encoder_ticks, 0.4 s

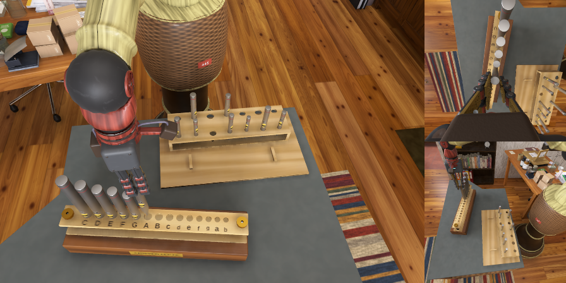R joints 34 48 12 49 0 70 78, 685 -446 303, 0 0 -100, -93 37 0, 18. Torso joints 306. Camera 1012 -478 860, -49 32 -81, 52 85 2
2438,2593,2186,2609,2048,2848,2932,18,306

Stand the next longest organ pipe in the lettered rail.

2438,2601,2194,2611,2048,2830,2932,0,306
